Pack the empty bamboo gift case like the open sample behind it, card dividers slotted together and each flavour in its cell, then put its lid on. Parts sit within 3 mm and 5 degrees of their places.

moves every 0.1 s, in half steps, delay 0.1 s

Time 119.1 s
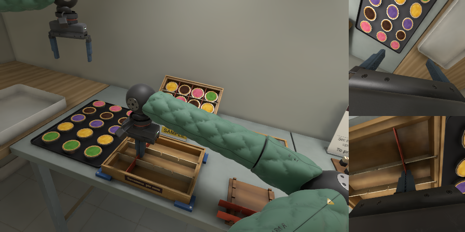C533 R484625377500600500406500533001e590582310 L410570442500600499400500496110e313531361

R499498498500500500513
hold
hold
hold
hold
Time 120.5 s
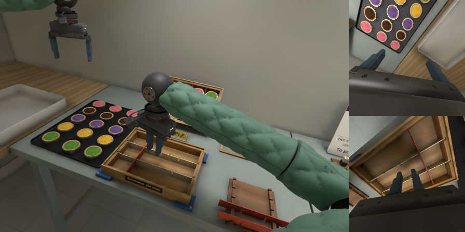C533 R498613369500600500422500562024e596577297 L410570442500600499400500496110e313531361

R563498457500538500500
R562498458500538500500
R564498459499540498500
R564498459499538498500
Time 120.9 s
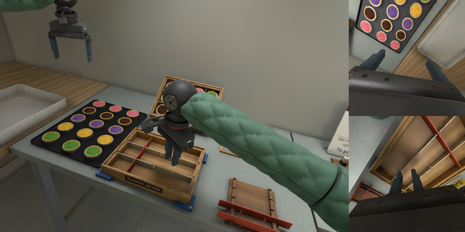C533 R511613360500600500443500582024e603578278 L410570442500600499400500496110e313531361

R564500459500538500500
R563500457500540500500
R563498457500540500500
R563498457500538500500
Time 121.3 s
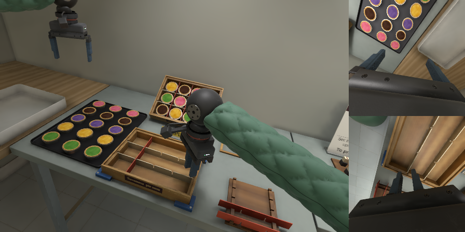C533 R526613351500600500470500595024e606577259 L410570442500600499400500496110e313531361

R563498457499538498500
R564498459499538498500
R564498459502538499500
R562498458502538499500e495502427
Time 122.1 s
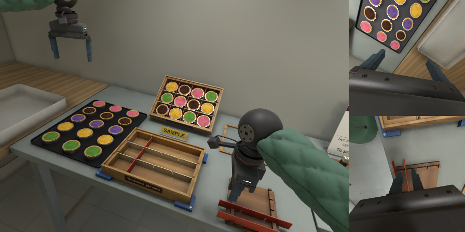C533 R553614334500600500525500597024e605576222 L410570442500600499400500496110e313531362

R512496490500508500500
hold
R499496498
hold
hold
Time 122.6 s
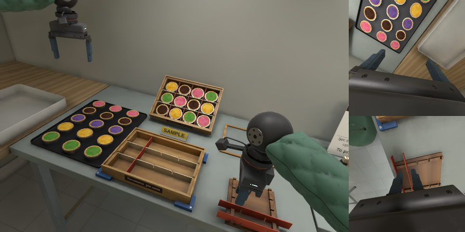C533 R556614333500600500530500595024e604576217 L410570442500600499400500496110e313531362

hold
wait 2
R525508490
R549520481e492500468
R555530476e491504463
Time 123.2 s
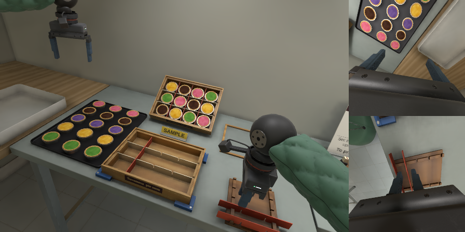C533 R559616332500600500530500595024e603575215 L410570442500600499400500496110e313531362

R546536481
R525534490
R509528495
R500512497
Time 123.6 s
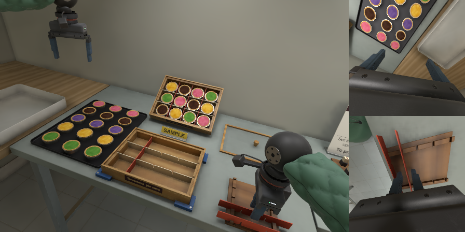C533 R567624329500600500530500595024e601575207 L410570442500600499400500496110e313530362

hold
R497496497
R499496498502502499476
hold
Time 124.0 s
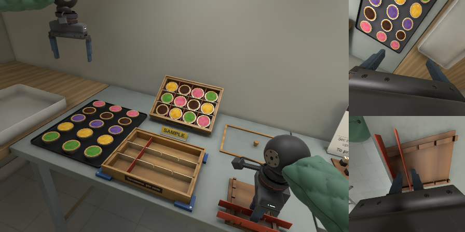C533 R568625329500600500530500595024e601575207 L410570442500600499400500496110e313530362

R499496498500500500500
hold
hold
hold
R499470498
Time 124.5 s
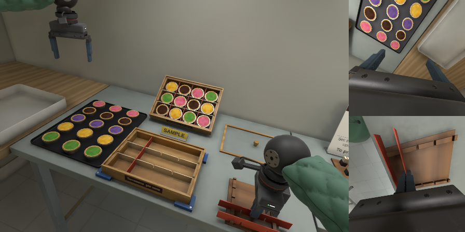C533 R568625329500600500531500595001e601575207 L410570442500600499400500496110e313530362

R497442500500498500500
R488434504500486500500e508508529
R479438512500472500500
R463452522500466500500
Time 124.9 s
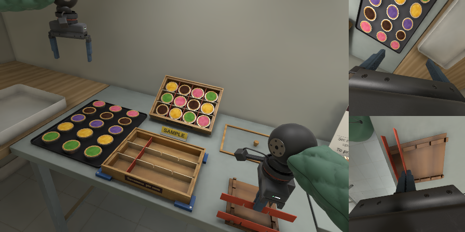C533 R567616329500600500527500596002e602576208 L410570442500600499400500496110e313531362

R453470528500464500500
R447484533500464500500
R445492534500464500500
R445496534500464500500
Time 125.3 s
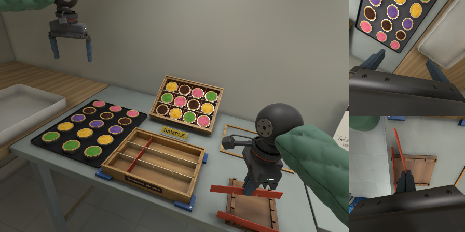C533 R558609335500600500501500600001e604576220 L410570442500600499400500496110e313531362

R442496533500462500500
R444496532500464500500
R444496532500464500500
R445496534501464502500
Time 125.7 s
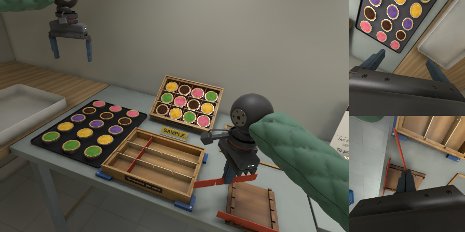C533 R546609343500600500474500596001e606576234 L410570442500600499400500496110e313531362

R443496535501462502500
R445498534500464500500
R444498532500464500500
R445496531500464500500
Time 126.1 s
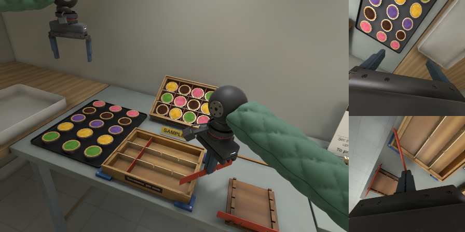C533 R535609351500600500448500586001e607576250 L410570442500600499400500496110e313530362

R444496532500464500500
R443496535501464502500
R445496534501464502500
R445496534500464500500
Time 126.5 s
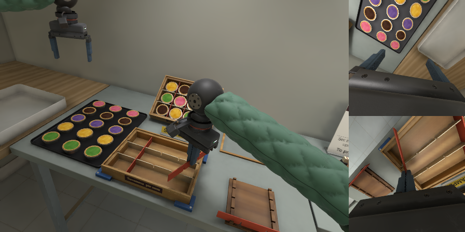C533 R523609358500600500427500569001e605576265 L410570442500600499400500496110e313530362

R445496534502464499500
R447496533502464499500e482500576 Le515508506
R447496530500466500500e481498572
R458494524500474500500
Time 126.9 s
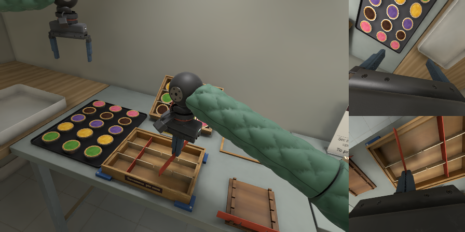C533 R512609366500600500412500547001e602577281 L410570442500600499400500496110e313530361

R471496515501482502500
R485498507501490502500
hold
hold
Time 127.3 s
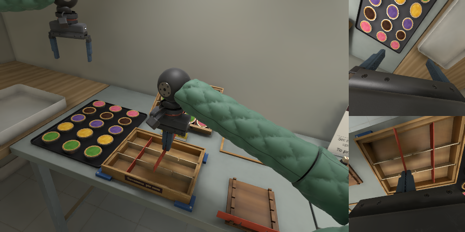C533 R505609370499600500406500533001e599577289 L410570442500600499400500496110e313530361

hold
R499496498
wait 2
R481510502503500497500
R466524509505500496500
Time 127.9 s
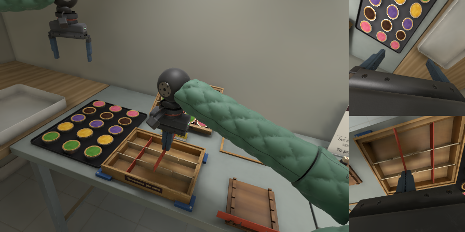C533 R505609370499600500406499533001e599577289 L410570442500600499400500496110e313530361

R466530509506500498500
R478526505506500498500
R490520500
R496512498
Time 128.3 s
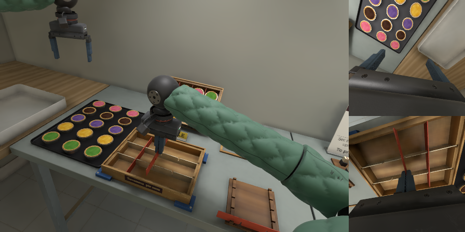C533 R500615372502600504406500533001e598578294 L410570442500600499400500496110e313530361

R499506496
R498504494498500501500
R497506497496500501500
R497510500494500502500
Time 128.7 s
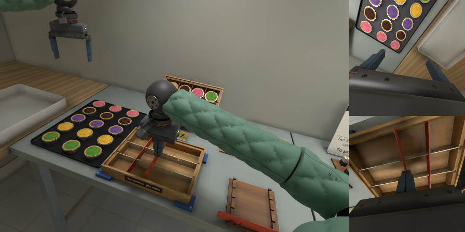C533 R499618371501600504406500533001e598579294 L410570442500600499400500496110e313530361

R499516498
R499520498496500501500
R499520498
R499518498
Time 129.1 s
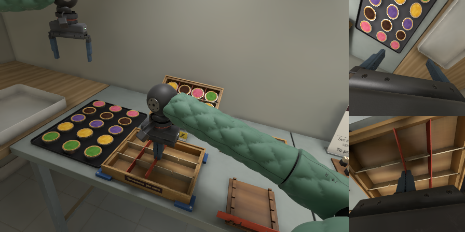C533 R499622371500600500406500533001e598580294 L410570442500600499400500496110e313530361

R499512498
R499504498
R499500498
hold
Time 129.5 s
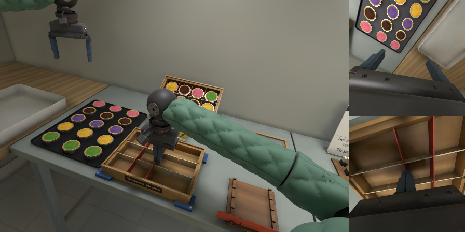C533 R499625372500600499406501533001e598581294 L410570442500600499400500496110e313530361

hold
R497496497500500500513
hold
hold
hold
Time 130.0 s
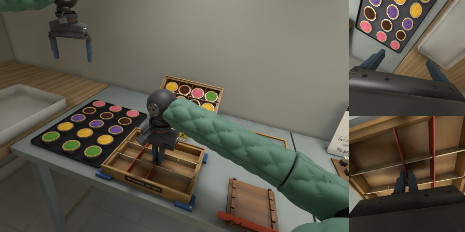C533 R499625371500600499406500533014e598581294 L410570442500600499400500496110e313530361

hold
hold
R500470497500502500500
R505444493500508500510
R515438483502522499500
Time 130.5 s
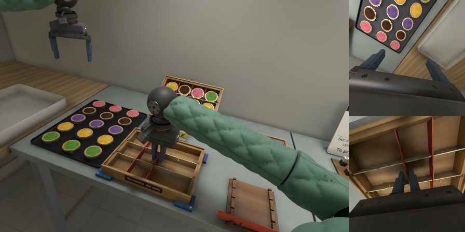C533 R500621371500600499406500534014e598581294 L410570442500600499400500496110e313530361

R526448474502534499500
R537466463500538500500
R543482458500538500500
R546492455500538500500
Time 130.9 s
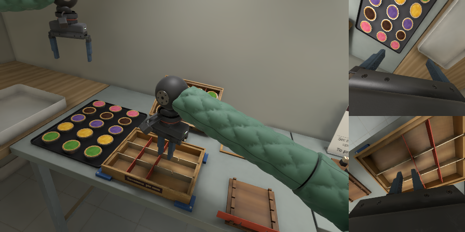C533 R506613365500600500417500556024e600578287 L410570442500600499400500496110e313530361

R546496455500538500500
R548498454500540500500
R548498454500540500500
R546500455500538500500
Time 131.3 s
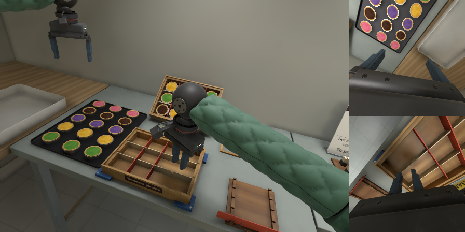C533 R517613356500600500437500577024e604577270 L410570442500600499400500496110e313530361

R546500455500538500500
R547498457500538500500
R548498454499540498500
R546498455499538498500e501502430 Le513508507
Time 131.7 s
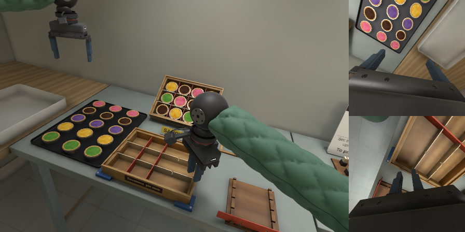C533 R527613347500600500461500592024e607576253 L410570442500600499400500496110e313530361

R546498455500538500500e499504429
R549498456500538500500e498500424
R548498454500538500500e493498431
R548498454500540500500e492500429
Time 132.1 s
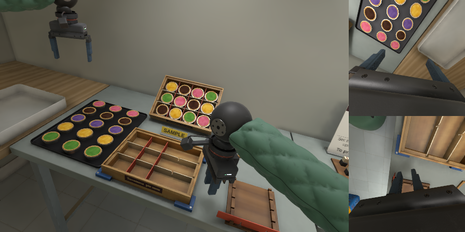C533 R538613337500600500489500599024e606576235 L410570442500600499400500496110e313531361

R546498455500538500500
R545498457500538500500
R543500458499536498500
R537498466499530498500
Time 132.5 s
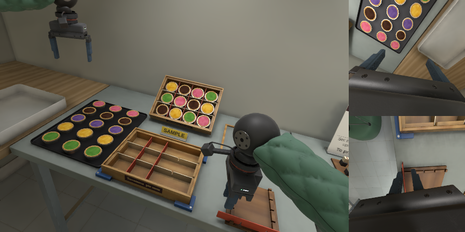C533 R548614328499600500518500598024e604576218 L410570442500600499400500496110e313530362

R524496476500520500500
R512498486500510500500
R503498495
hold
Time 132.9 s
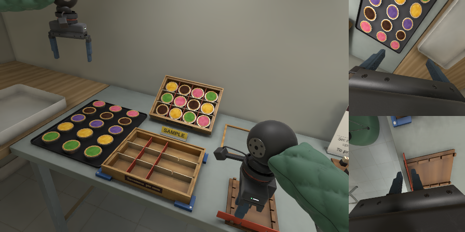C533 R553614324499600500531501595024e602575209 L410570442500600499400500496110e313531362

R499496498502500499500
hold
hold
hold
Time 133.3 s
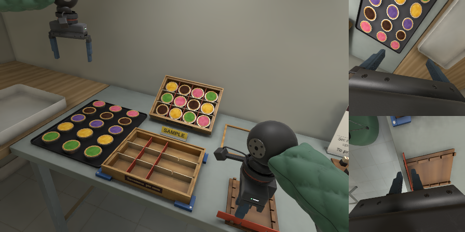C533 R553614324500600500531500595024e602575208 L410570442500600499400500496110e313531362

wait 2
R524508491e497502490
R547520482e491506469
R555530479
R546536481
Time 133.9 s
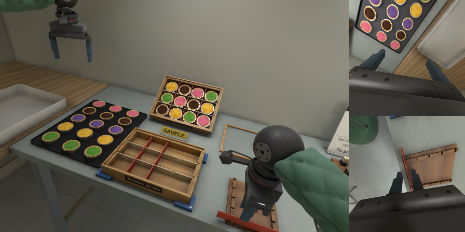C533 R558616322500600500531500595024e600576204 L410570442500600499400500496110e313531362

R525534490
R509526495
R499512498
R499502498
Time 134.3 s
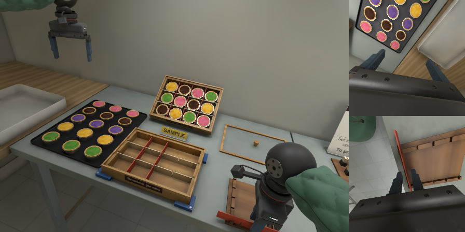C533 R565624320500600500530500595024e598575199 L410570442500600499400500496110e313531362

hold
R499496498500500500476
hold
hold
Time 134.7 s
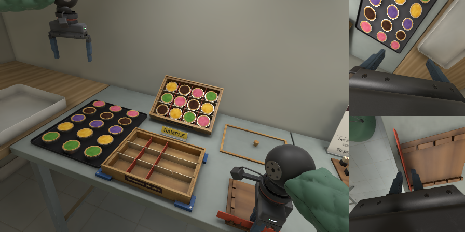C533 R565625320500600500531500595024e598575198 L410570442500600499400500496110e313531362

hold
hold
hold
R497470497
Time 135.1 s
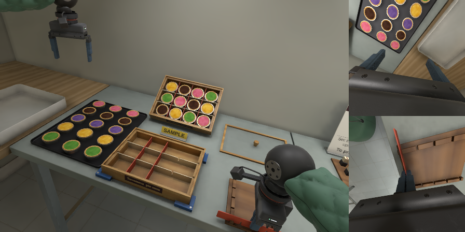C533 R565625320500600500531500595001e598575199 L410570442500600499400500496110e313531362

R497444500500498500500e507506518
R493436503500486500500e510512528
R488442510500474500500
R477454519500466500500
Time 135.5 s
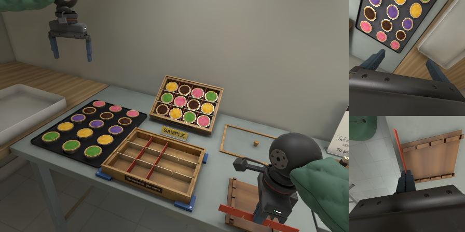C533 R564616321500600500527500596001e599576200 L410570442500600499400500496110e313531362

R467466529500464500500
R462480533500464500500
R460490537500464500500
R460494537500464500500
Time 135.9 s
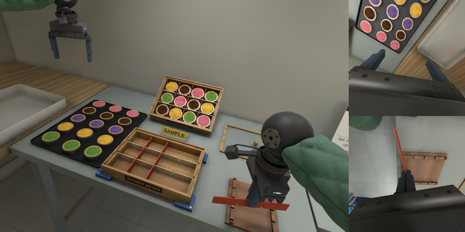C533 R558609327500600500501500600001e602576210 L410570442500600499400500496110e313530362

R459496535500464500500e515504573
R459496535500462500500e513508574
R462496536500464500500
R460496537500464500500
